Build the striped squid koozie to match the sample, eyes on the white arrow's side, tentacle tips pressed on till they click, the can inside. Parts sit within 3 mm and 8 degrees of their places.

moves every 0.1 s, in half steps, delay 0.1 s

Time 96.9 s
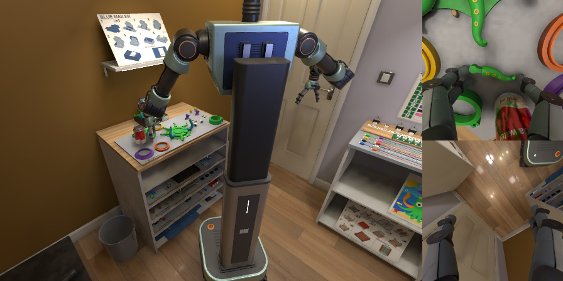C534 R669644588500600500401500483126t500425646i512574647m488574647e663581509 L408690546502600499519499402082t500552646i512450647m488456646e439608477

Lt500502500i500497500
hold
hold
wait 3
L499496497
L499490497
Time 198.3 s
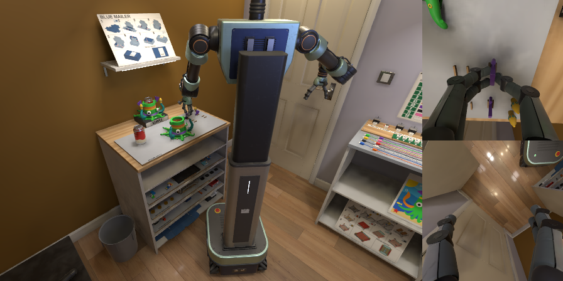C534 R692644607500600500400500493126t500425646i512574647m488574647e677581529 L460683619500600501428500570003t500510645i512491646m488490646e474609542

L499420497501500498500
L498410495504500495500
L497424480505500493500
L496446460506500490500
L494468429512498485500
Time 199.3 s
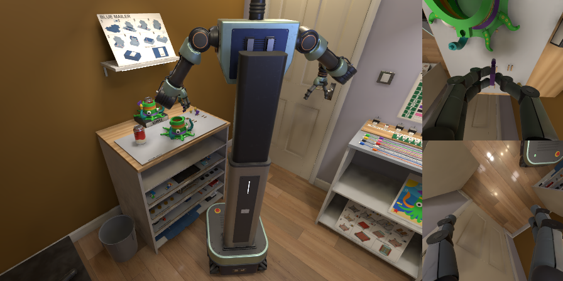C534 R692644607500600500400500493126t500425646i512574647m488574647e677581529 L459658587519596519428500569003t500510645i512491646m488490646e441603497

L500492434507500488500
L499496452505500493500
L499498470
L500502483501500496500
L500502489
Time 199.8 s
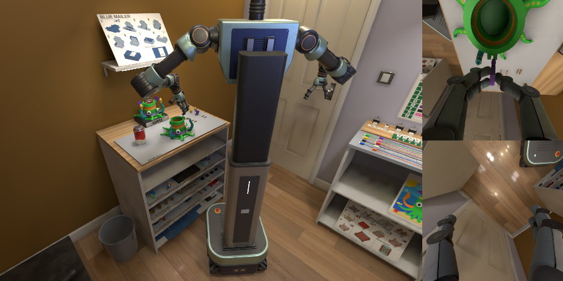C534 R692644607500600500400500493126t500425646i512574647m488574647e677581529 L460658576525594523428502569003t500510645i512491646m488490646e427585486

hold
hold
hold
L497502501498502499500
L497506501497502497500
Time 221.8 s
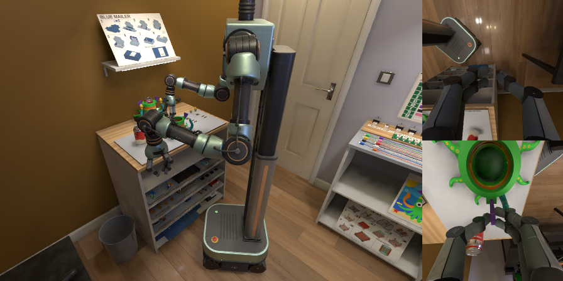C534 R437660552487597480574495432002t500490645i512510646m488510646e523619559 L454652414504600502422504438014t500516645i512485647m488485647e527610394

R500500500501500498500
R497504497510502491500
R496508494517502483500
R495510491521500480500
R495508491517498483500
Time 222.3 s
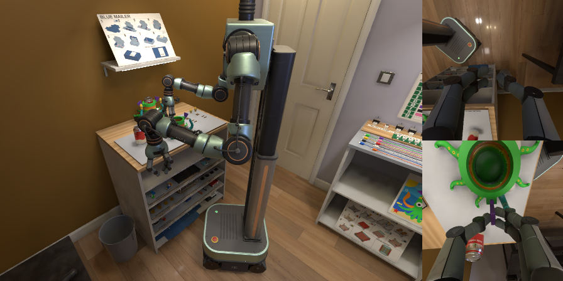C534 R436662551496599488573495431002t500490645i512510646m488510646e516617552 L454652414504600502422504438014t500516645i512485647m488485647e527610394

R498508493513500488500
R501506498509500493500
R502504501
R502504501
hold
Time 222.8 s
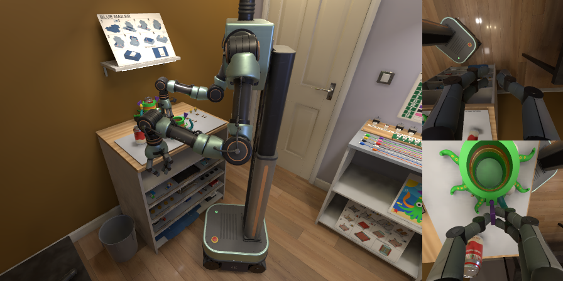C534 R436664550504600497573495431002t500490645i512510646m488510646e512616547 L454652414504600502422504438014t500516645i512485647m488485647e527610394

hold
hold
Rt500508497i500493498m500493498
Rt500499500i500499500m500499500
Rt500499500i500502500m500501500
Rt500497500i500503500m500503500
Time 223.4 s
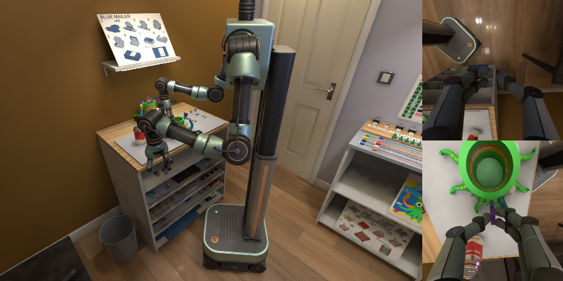C534 R436664550504600497573495431005t500488645i512511647m488511647e512616547 L454652414504600502422504438014t500516645i512485647m488485647e527610394

Rt500498499i500503499m500503499
Ri500502500
Rt500498500
Ri500501500m500501500
Rt500498501m500501501
Rm500501501
Ri500501500
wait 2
R501492503t500491500i500508501m500508500
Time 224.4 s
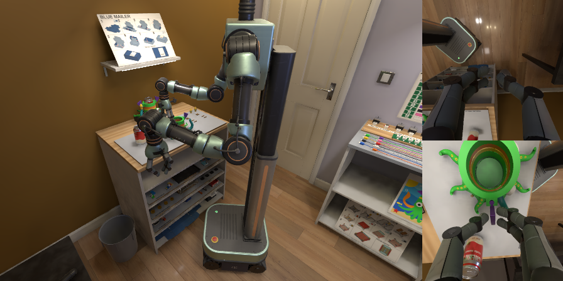C534 R436665550504600497573495431013t500485646i512515646m488515647e512616547 L454652414504600502422504438014t500516645i512485647m488485647e527610394

R503484503
R506468511t500493500i500507500
R512454524500502500500
R522458558500508500500
R535474591500514500500
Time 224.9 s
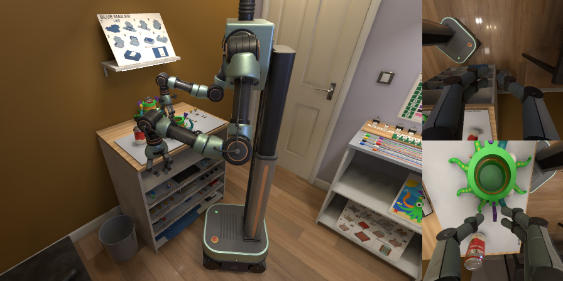C534 R438656557503600497571496429029t500476646i512523646m488523647e513616553 L453653414504600502422504438014t500516645i512485647m488485647e527610394

R542494611500520500500
R544508618500524500500
R546514617499526502500
R547516620501530503500
R544516616502530501500
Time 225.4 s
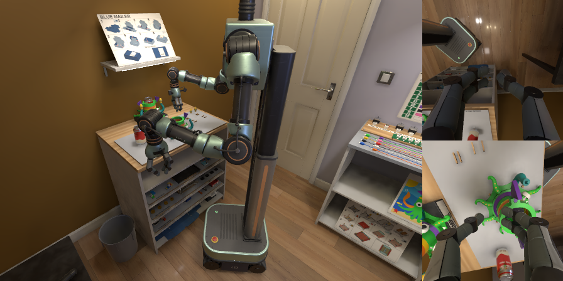C534 R449658588502600497553497415030t500476646i512523646m488523647e527612587 L454652414504600502422504438014t500516645i512485647m488485647e527610394

R545516619502532501500
R544514616502532501500
R545514615502532501500
R544516616501530503500
R544516616501528503500
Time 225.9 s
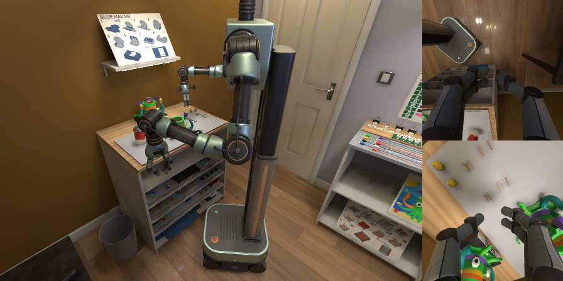C534 R461663621501600498525498403030t500476646i512523646m488523647e539594611 L454652414504600502422504438014t500516645i512485647m488485647e527610394

R546514617502528501500
R544516612502526501500
R539528603502520501500
R534540589502516501500
R524550559502510501500
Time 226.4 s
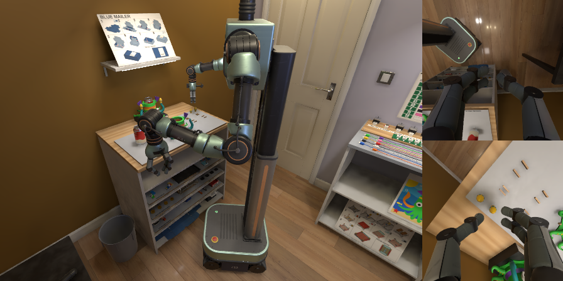C534 R471670651500600499503499400030t500476646i512523646m488523647e539586618 L454652414504600502422504438014t500516645i512485647m488485647e527610394

R514552531503504499500
R506542511
R502526501
hold
R503502497
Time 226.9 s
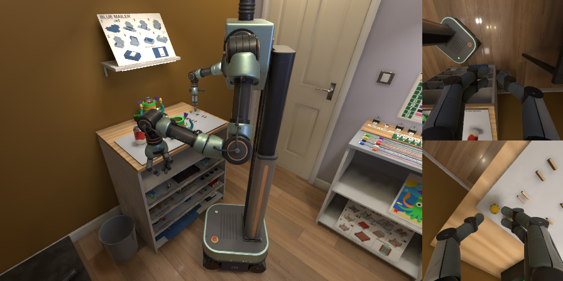C534 R473680655500600499501499400030t500476646i512523646m488523647e533591614 L453652414504600502422504438014t500516645i512485647m488485647e527610394

R503498497
hold
R501498498
R503508497
R504518495
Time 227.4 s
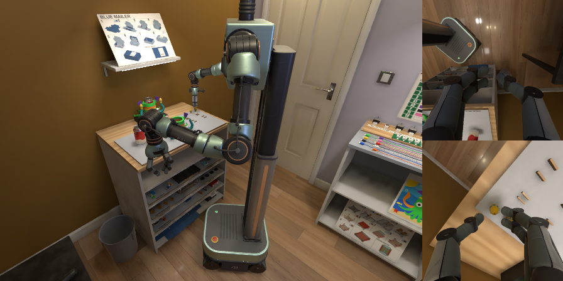C534 R473681655500600500501500400030t500476646i512523646m488523647e533592613 L454652414504600502422504438014t500516645i512485647m488485647e527610394

R503528497502500501500
R501530498
R501522498
R501512498
R501504498
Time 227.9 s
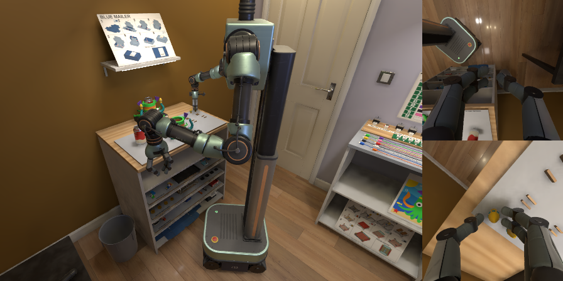C534 R473688655500600500501500400030t500476646i512523646m488523647e529595610 L453652414504600502422504438014t500516645i512485647m488485647e527610394

hold
R503498499
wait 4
R501496496
hold
hold
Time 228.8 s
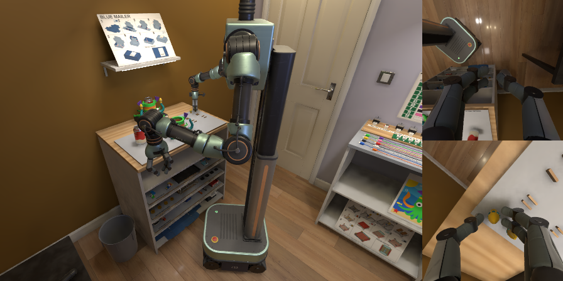C534 R473688654500600500501500400030t500476646i512523646m488523647e529595610 L454652414504600502422504438014t500516645i512485647m488485647e527610394

hold
Rt500506500i500495500m500495500
hold
Rt500506500m500495500
Rt500506500i500495500m500494500
Rt500506500i500495500m500495500
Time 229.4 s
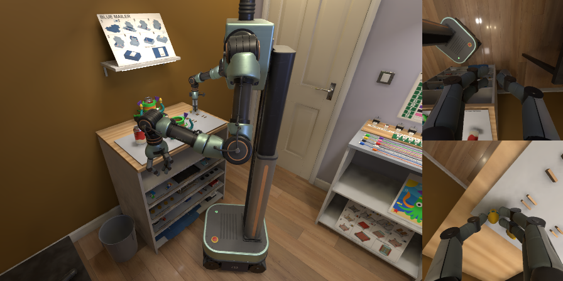C534 R473688655500600500501500400017t500483646i512518646m488517647e529595610 L454652414504600502422504438014t500516645i512485647m488485647e527610394

Rt500506500m500494500
Rt500500499i500495500m500499499
Rt500505498i500497499m500496498
Rt500514494i500492497m500490496
Rt500521490i500488494m500485494
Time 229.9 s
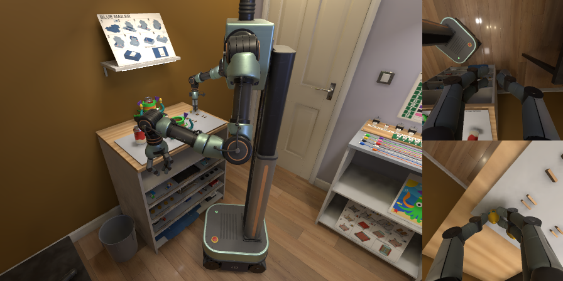C534 R473688655500600500501500400012t500485646i512514647m488515647e529595610 L454652414504600502422504438014t500516645i512485647m488485647e527610394

Rt500516493i500490496m500487495
hold
hold
R501492498
R501484496
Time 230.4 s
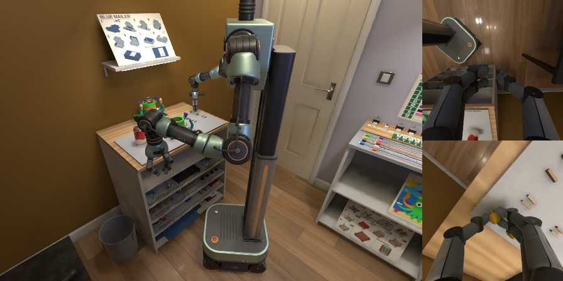C534 R473688655500600500501500400010t500487645i512514646m488515647e530595610 L454652414504600502422504438014t500516645i512485647m488485647e527610394

R505476487
R509468471499500502500
R516468442
R524468413i500489496m500486495
R528466391496500500500t500517492i500488495m500484494
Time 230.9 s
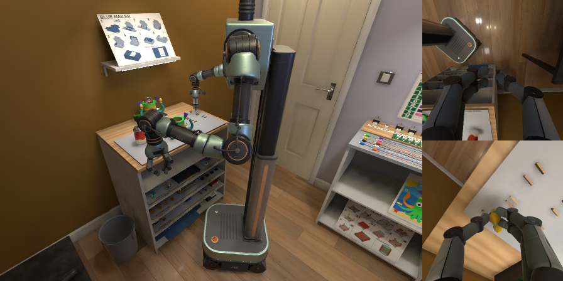C534 R476681643500600501501501400010t500487645i512513646m488515647e544591614 L454652414504600502422504438014t500516645i512485647m488485647e527610394

R527464382t500519491i500486494m500482493
R520464379496498499500t500520490
R511464375494498500500
R497464376i500486494
R488464379496500500500
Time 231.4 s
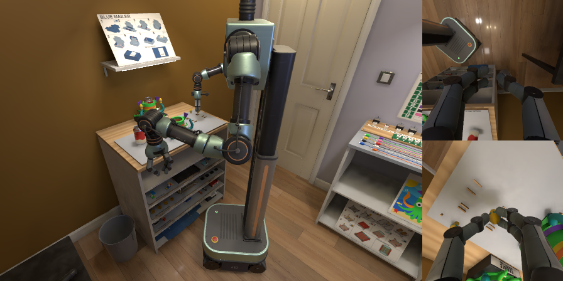C534 R480671610500600497502497400010t500487645i512513646m488515647e555587615 L454652414504600502422504438014t500516645i512485647m488485647e527610394

R475462383496500499500
R468464386496500499500t500517492i500488495m500484494
R467468399t500515493i500489495m500485494
R470474413498500499500t500514494i500491496m500487495
R477480433
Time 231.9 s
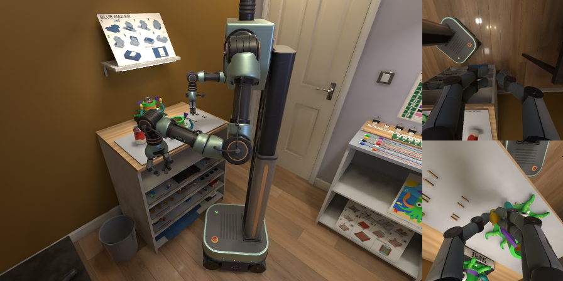C534 R472663581500600495502495400010t500487645i512513646m488515647e551608593 L453652414504600502422504438014t500516645i512485647m488485647e527610394

R484488453497500501500
R492494471
R498498484
R500500494
hold
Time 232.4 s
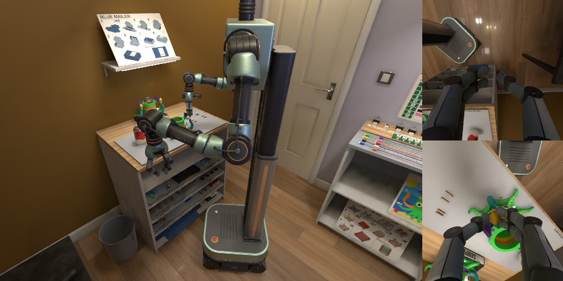C534 R470661573500600494502494400010t500487645i512513646m488515647e548614583 L454652414504600502422504438014t500516645i512485647m488485647e527610394

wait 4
R502500501
hold
hold
hold
R504504501
R506508502501502503500
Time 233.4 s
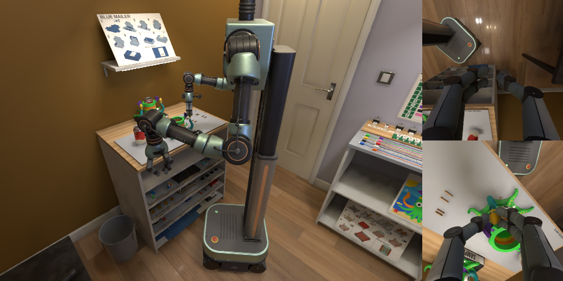C534 R469662573500600494502494400010t500487645i512513646m488515647e548614583 L454652414504600502422504438014t500516645i512485647m488485647e527610394

R506508502
R502508501499500502500
R503508499
R503506499
R502504501
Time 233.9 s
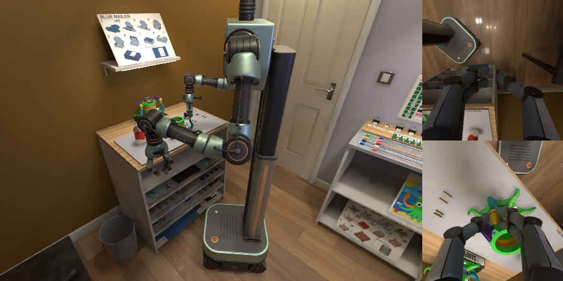C534 R470664573498600494502494400010t500487645i512513646m488515647e550614582 L454652414504600502422504438014t500516645i512485647m488485647e527610394

R502504501
R502506501t500516493i500489496m500484494
R502506501t500518492i500487495m500483493
Rt500520490i500486494m500481492
hold
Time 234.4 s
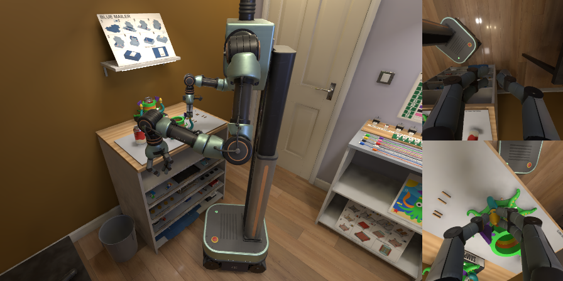C534 R470665573498600494502494400010t500487645i512513646m488515647e550614582 L454652414504600502422504438014t500516645i512485647m488485647e527610394

hold
R504506500t500519491
R504508500
R504510500
R504512501
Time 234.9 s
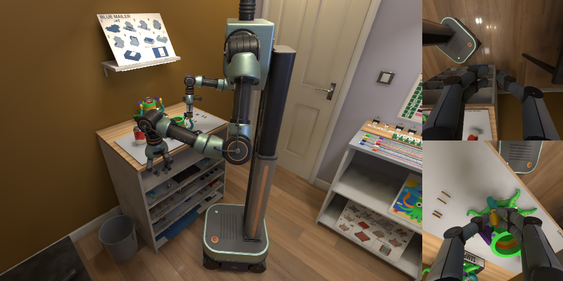C534 R470666573498600494502494400010t500487645i512513645m488515646e550614582 L454652414504600502422504438014t500516645i512485647m488485647e527610394

R504514501
R504514501
hold
hold
R504504501
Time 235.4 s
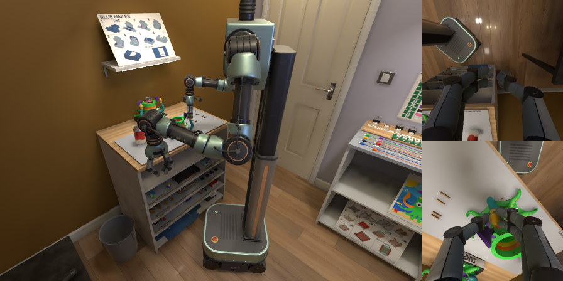C534 R470667573498600494502494400010t500487645i512513645m488515646e550614581 L454652414504600502422504438014t500516645i512485647m488485647e527610394

R504502501
R502500501
R502498501
hold
Rt500517492i500488496m500483493
Rt500513494i500491497m500486494
Rm500486495
Rt500510496i500493497m500489496
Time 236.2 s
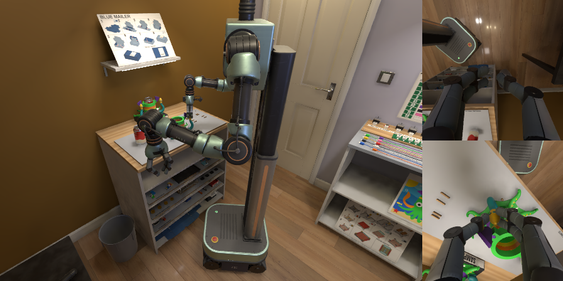C534 R470667573498600494502494400011t500486645i512513646m488515647e550614581 L454652414504600502422504438014t500516645i512485647m488485647e527610394

Rt500504499i500498499m500496499
Rt500499500i500501500m500501500
Rt500498500i500502500m500502500
Rt500497500i500503500m500503500
Rt500497500i500503500m500503500
Ri500503500
Rt500498500m500501500
Rt500498500
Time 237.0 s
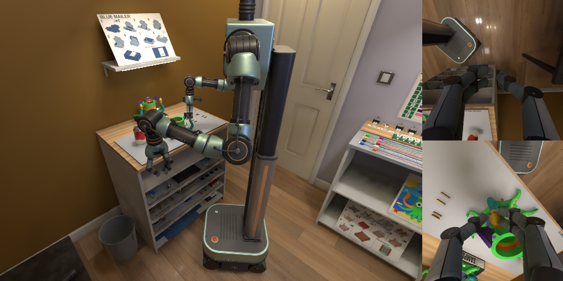C534 R470667574498600494502494400021t500480646i512518646m488519647e550614581 L454652414504600502422504438014t500516645i512485647m488485647e527610394

Rt500498500
Ri500501501
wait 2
R503492499
R502482501
R502466505
R502456516502502501500
R499468545500506500500
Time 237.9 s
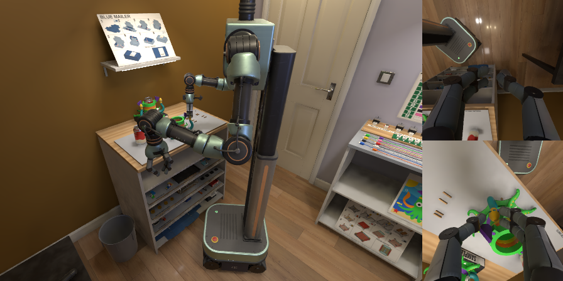C534 R470661574498600494501494400022t500480646i512519647m488519647e550612586 L454652414504600502422504438014t500516645i512485647m488485647e527610394

R496488576500510500500
R494500603503514499500
R493502620503516499500
R493500626503518499500
R495500623503520499500
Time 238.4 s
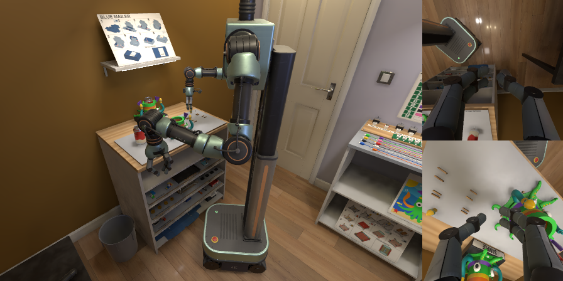C534 R468659600499600496490496401022t500480646i512519647m488519647e547593612 L454652414504600502422504438014t500516645i512485647m488485647e527610394

R493498622504522500500
R492498624504522500500
R493500616503518499500
R494502607503516499500
R496504591504514500500
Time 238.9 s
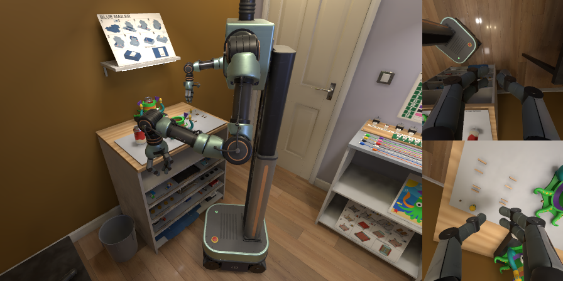C534 R465660633500600498471498404022t500480646i512519647m488519647e541584619 L454652414504600502422504438014t500516645i512485647m488485647e527610394

R497514568504510501500
R499540536502506501500
R501566513503504499500
R503572499
R502562494
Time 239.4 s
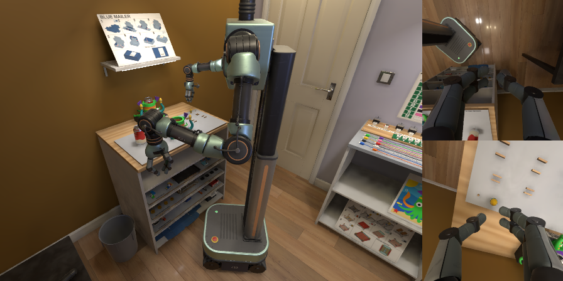C534 R464671646500600499463499407022t500480646i512519647m488519647e533592613 L454652414504600502422504438014t500516645i512485647m488485647e527610394

R501544496
R503526499
R503512499
hold
hold
